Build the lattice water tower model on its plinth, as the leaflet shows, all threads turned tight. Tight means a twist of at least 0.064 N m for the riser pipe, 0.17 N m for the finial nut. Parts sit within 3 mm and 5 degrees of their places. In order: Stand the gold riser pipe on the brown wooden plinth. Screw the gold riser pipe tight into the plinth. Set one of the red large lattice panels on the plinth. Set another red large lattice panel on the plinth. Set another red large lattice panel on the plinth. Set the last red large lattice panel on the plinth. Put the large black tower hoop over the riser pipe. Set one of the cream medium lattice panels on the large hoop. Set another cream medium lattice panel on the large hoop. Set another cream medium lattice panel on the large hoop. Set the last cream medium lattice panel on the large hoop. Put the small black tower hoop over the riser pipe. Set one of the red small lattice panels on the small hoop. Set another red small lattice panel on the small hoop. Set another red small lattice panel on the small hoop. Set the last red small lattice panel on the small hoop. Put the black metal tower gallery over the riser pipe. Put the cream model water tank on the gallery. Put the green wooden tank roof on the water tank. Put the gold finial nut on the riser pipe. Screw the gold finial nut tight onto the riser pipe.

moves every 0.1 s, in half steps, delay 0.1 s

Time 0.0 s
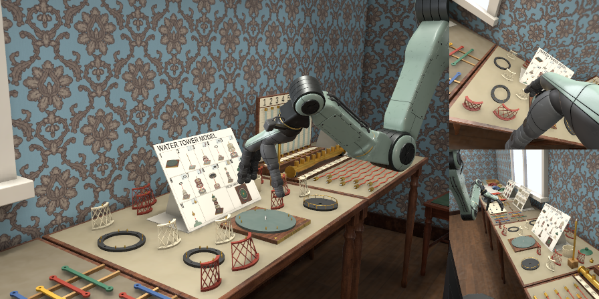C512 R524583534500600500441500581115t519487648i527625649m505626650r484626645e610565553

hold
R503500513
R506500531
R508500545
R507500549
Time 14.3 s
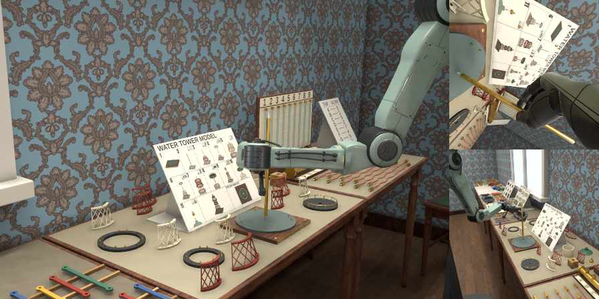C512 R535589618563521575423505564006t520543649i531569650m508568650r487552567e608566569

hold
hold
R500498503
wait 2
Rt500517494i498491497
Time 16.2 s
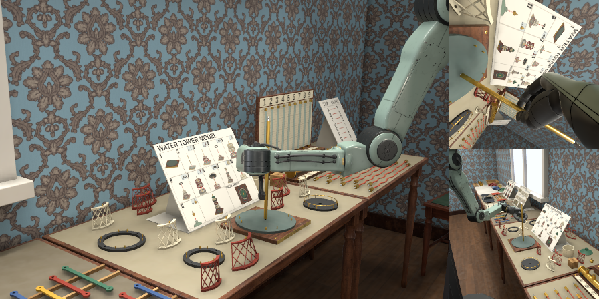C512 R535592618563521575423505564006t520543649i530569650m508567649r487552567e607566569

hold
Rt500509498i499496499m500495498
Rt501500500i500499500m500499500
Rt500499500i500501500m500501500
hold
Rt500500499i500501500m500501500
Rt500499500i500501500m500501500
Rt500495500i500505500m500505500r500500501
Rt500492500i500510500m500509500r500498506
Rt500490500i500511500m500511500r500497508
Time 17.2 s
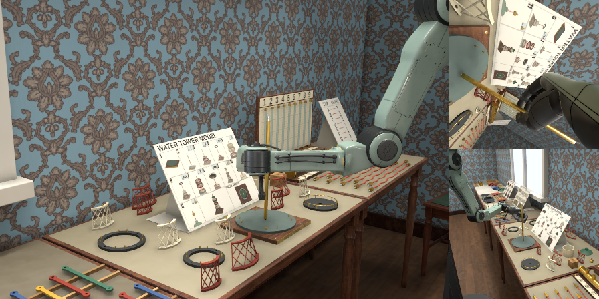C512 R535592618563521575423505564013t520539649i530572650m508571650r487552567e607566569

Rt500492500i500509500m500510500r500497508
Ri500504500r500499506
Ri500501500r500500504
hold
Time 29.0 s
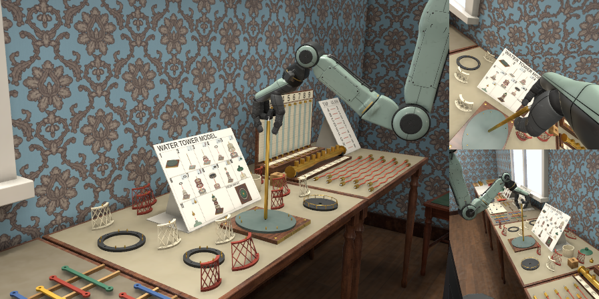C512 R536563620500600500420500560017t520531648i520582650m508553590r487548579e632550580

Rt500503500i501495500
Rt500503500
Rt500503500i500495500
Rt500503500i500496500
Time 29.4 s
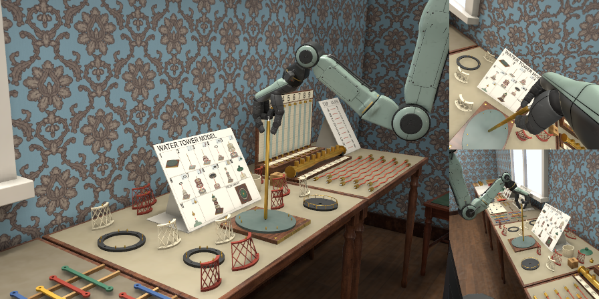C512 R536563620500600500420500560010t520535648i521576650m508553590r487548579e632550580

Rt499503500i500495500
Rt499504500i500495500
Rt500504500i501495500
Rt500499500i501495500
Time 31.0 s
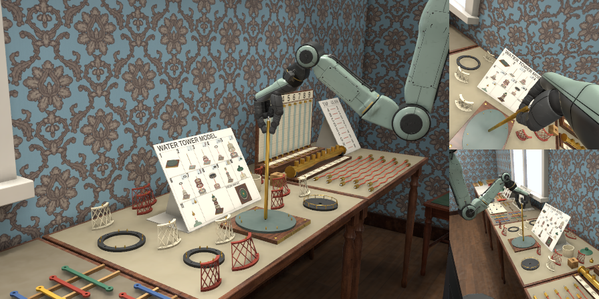C512 R536563620500600500420500560000t519541648i523566650m508553580r487549571e632550579

Rm500501497r499501497
Rt502510497i501491497m500500501r500500501
R500498500t501500499i501501499m500500503r500499503
Rt500495500i501505500m500499505r501499504
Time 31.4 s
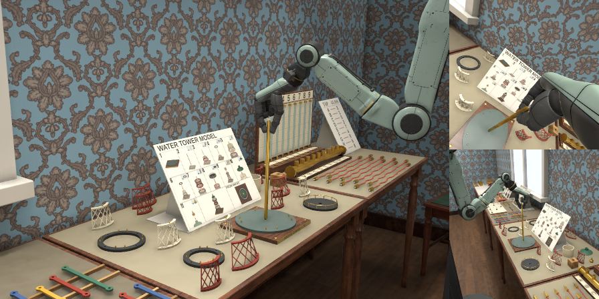C512 R536562620500600501420500560000t519541648i523567650m508553577r486550569e632550579

Rt496496500i503503500r500499504
Rt492500500i507500500m500500503
Rt489505500i510495500m500500503r500500503
Rt491507500i509493500
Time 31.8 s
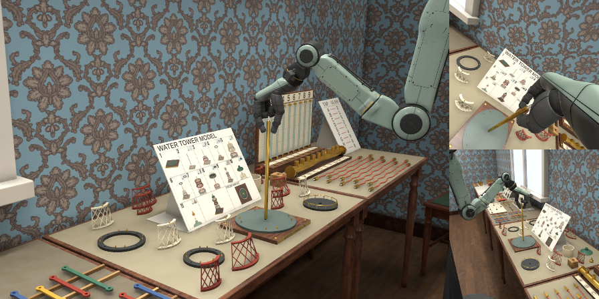C512 R536562620500600500420500560004t515538648i527570650m508552582r487549574e632550579

Rt496508500i503493500m500500502
Rt504509500i497492499r500500501
Rt509510499i494489497m500500501r500500501
Rt511505500i495492498
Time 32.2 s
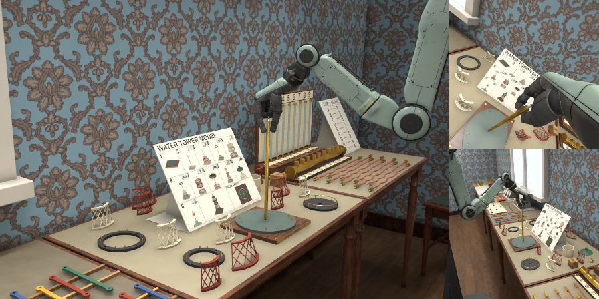C512 R536562620500600500420500560000t508547648i534562650m508552585r487549576e632550579

Ri496494497m500500501r500500501
Rt510505499
Ri496494496
R501502498498500499500t510507497
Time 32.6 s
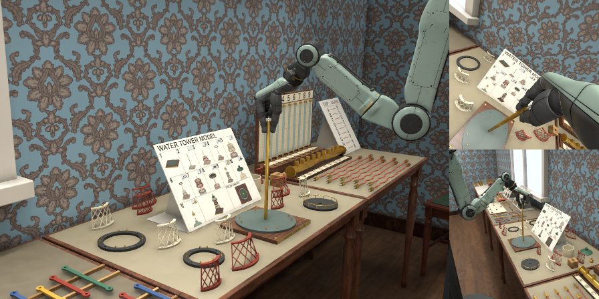C512 R536562620500600500420500560000t511545649i530562651m508552585r487549577e632550580

Rt512508497i496493496
Rt512509497i496491496m500500501r500500501
Rt511509497i496490496
hold
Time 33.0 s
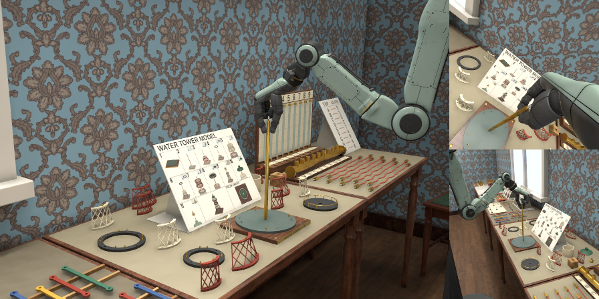C512 R536562620500600500420500560000t515543649i525566651m508552586r487549577e632550580

Rt505499500i499500500
Rt504497500i500502500
Rt503496500i500504500
Rt499497499i501503499
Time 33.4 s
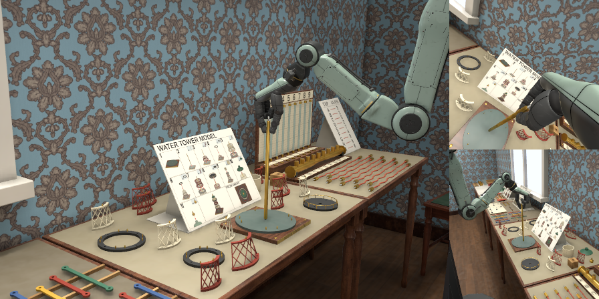C512 R536562620500600500420500560001t520540649i522568651m508552586r487549578e632550580

Rt493499499i506501499
Rt488503500i510497500
Rt487507500i511493500
Rt492508500i507492500
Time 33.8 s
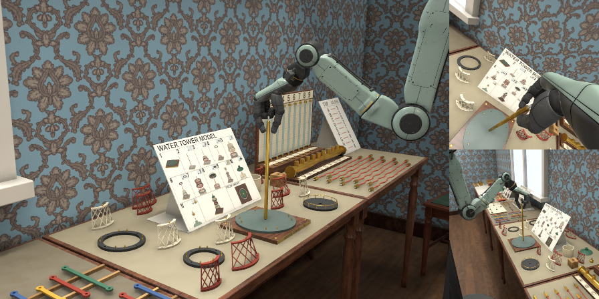C512 R536562619500600500420500560004t514538648i528570650m508552586r487549578e632550580

Rt500509500i500492499
Rt508510499i495490497
Rt510510499i494490497
Rt510505500i496494498
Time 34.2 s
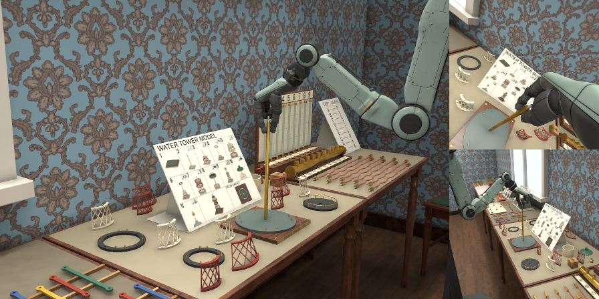C512 R536562620500600500420500560000t509547649i533561650m508552586r487549578e632550580

Rt510504499
Rt511505499i497494497
Rt510505498i496494497
Rt510507497i495493496
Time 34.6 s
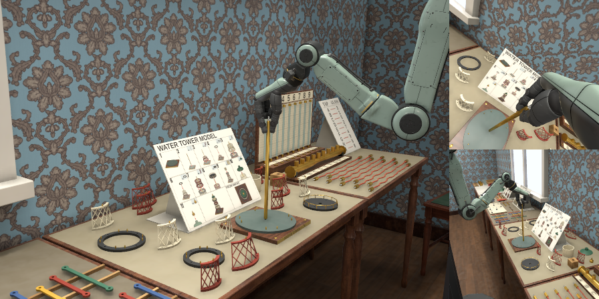C512 R536562619500600500420500560000t512546649i530562650m508552586r487549578e632550580

Rt511508497
Ri496491496
Rt509511496
Rt508512496
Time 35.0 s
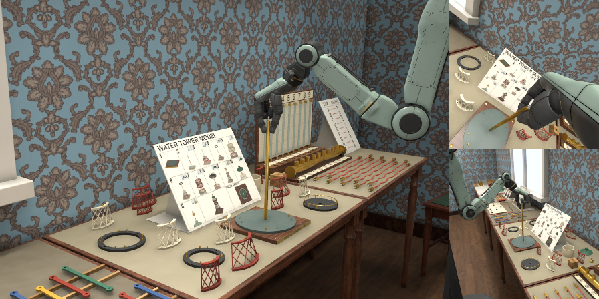C512 R536562620500600500420500560000t516542649i525566650m508552586r487549578e632550580

Rt503499500i500501500
Rt501496500i499504500
Rt500496500
Rt496498499i504502499
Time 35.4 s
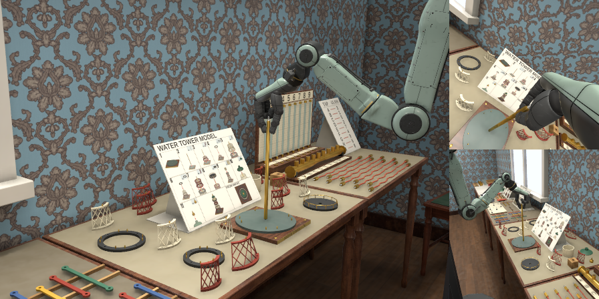C512 R536562620500600500420500560002t521539649i522569651m508552587r487549578e632550580

Rt490501500i509499500
Rt487506500i512495500
Rt489507500i510493500
Rt497508499i503492499
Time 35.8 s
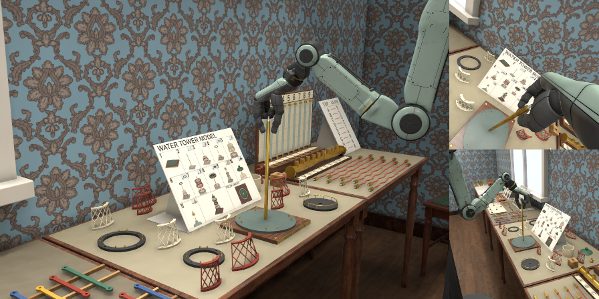C512 R536562620500600500420500560004t514538649i528570650m508552587r487549578e632550580

Rt505509499i497491498
Rt510510499i494489497
Rt510505500i495493498
hold
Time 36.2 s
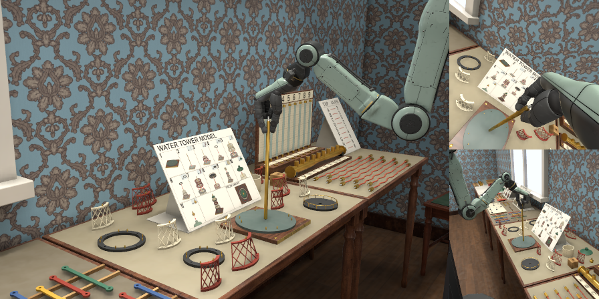C512 R536562620500600500420500560000t510547648i532561650m508552587r487549578e632550580

Rt510505499i496494497
Rt510506498i496494497
Rt511507497i496493496
Rt511508497i496492496
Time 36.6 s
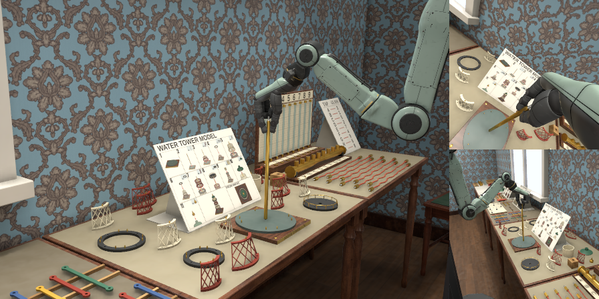C512 R536562619500600500420500560000t511545649i529563650m508552587r487549578e632550580

Rt511509497i496491496
hold
Rt509512496
Rt504500500i499501500
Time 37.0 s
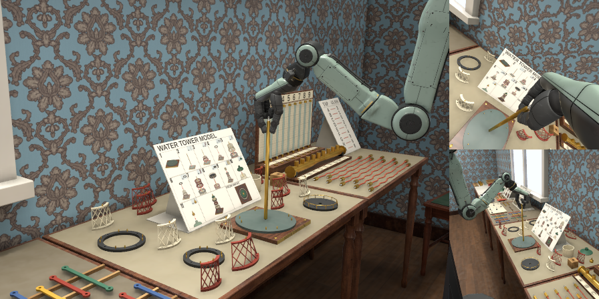C512 R536562620500600500420500560000t518541649i523566650m508552587r487549578e632550580

Rt503497500i499503500
Rt502496500i499504500
Rt498497499i501503499
Rt492500500i507500500
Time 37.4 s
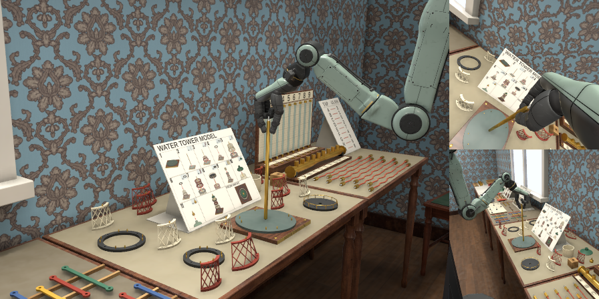C512 R536562620500600500420500560002t521539649i522569651m508552587r487549578e632550580

Rt487504500i511496500
Rt488507500i511493500
Rt494508499i506493499
Rt502509499i499492498
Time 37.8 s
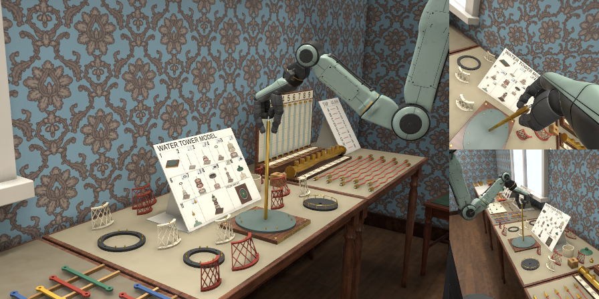C512 R536562620500600500420500560002t511539649i531568651m508552587r487549578e632550580

Rt508510499i494490497
Rt510509499i494489497
Rt510505500i496494499
Ri497494498
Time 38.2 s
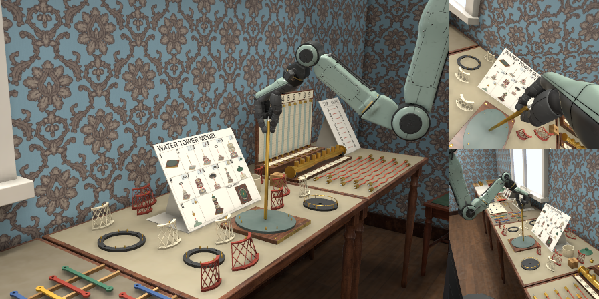C512 R536562620500600500420500560000t509547648i531561650m508552587r487549578e632550580

Rt511505499i497494497
Rt511506498i496493496
Rt512507497i496493496
Ri496492496
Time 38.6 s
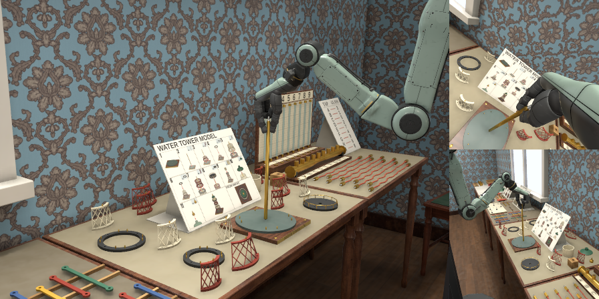C512 R536562620500600500420500560000t512545649i529563650m508552587r487549578e632550580

Rt511510496i497491496
Ri498490496
Ri499489496
Rt503498500i498502500
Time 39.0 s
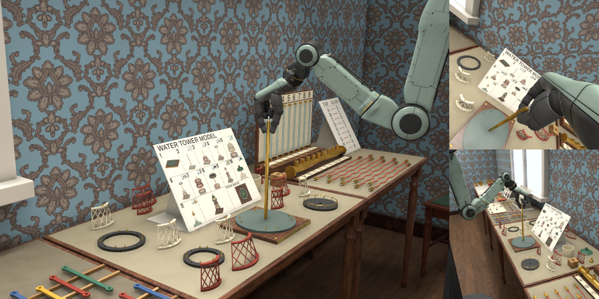C512 R536562620500600500420500560000t518541649i524566650m508552587r487549578e632550580

Rt502496500i498505500
Rt501496500i500504500
Rt495498500i505502500
Rt489502500i510498500
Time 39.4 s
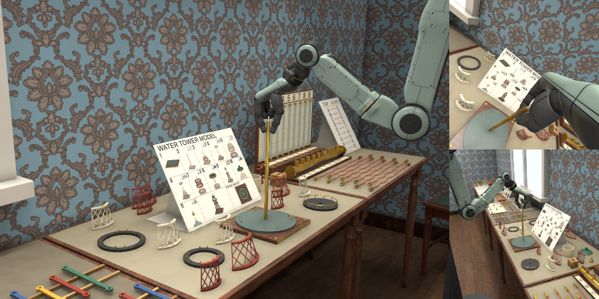C512 R536562620500600500420500560004t521538649i521570650m508552587r487549578e632550580

Rt487507500i512494500
Rt491508500i508492500
Rt499508500i502492499
Rt506509499i496490497
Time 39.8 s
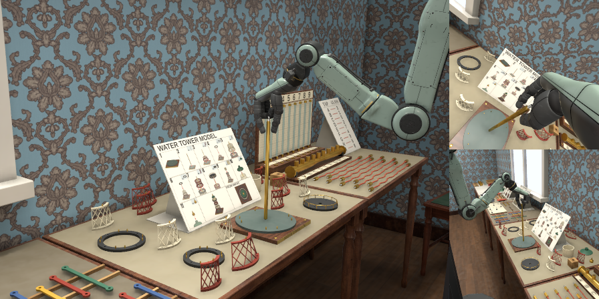C512 R536562620500600500420500560000t508543649i534566651m508552587r487549578e632550580

Rt510510498i494489496
Rt510505499i495494498
R500500500
Rt510505499i496494497
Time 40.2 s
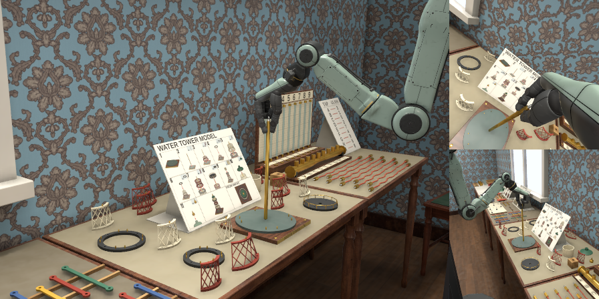C512 R536562620500600500420500560000t510547648i531561650m508552587r487549578e632550580

Rt510507498i496493497
Rt511508497i496493496
Ri496492496
Rt511510497i497491496
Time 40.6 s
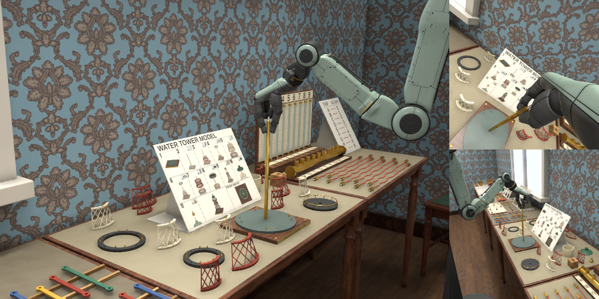C512 R536562619500600500420500560000t513543649i528564651m508552587r487549578e632550580

Ri498490496
Rt509512496i499489496
Rt503499500i498501500
Rt502496500i498504500
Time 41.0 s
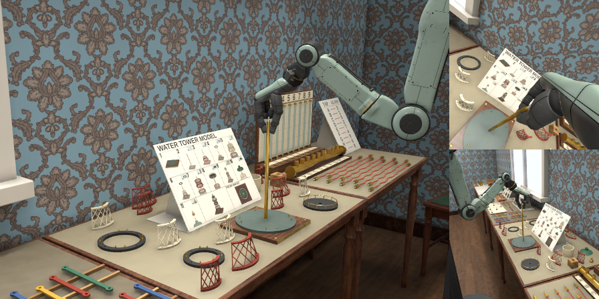C512 R536562620500600500420500560000t519541649i523567650m508552587r487549578e632550580

Rt501496499
Rt498497499i503502499
Rt491501500i508499500
Rt487505500i511496500
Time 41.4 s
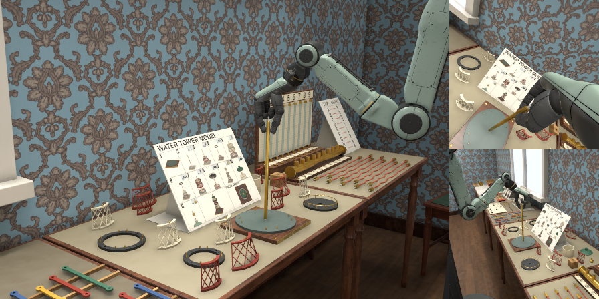C512 R536562619500600500420500560005t520537648i522570650m508552587r487549578e632550580

Rt488508500i510493500
Rt496508499i505493499
Rt504509499i498491498
Rt509510499i494490497
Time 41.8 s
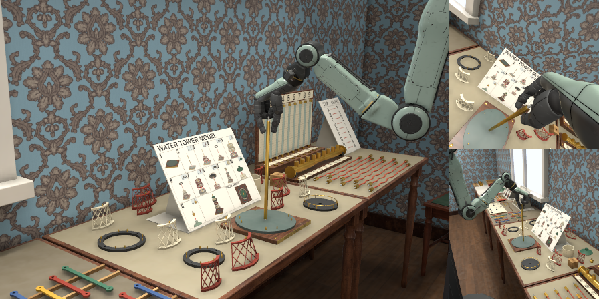C512 R536562620500600500420500560000t507544648i535564650m508552587r487549578e632550580

Rt511505500
Ri496494498
Rt510505499
Rt510506498i497493497
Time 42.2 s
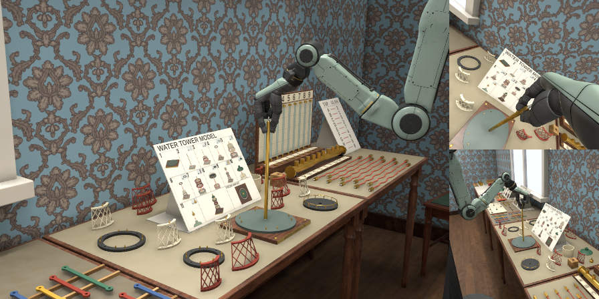C512 R536562619500600500420500560000t511546649i531562650m508552587r487549578e632550580

Ri496492496
Rt511508497i496492496
Rt511509497i496491496
Ri497490496
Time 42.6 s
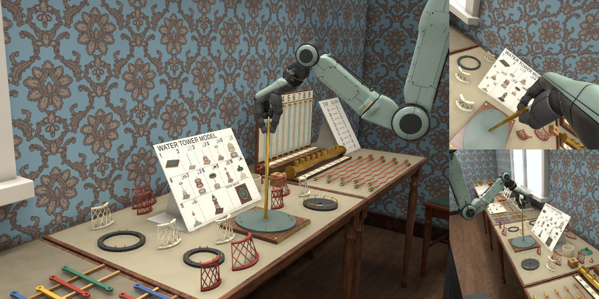C512 R536562620500600500420500560000t513544649i528564650m508552587r487549578e632550580

Rt510511496
Rt505500500i498501500
Rt503498500i498503500
Rt502496500i499504500
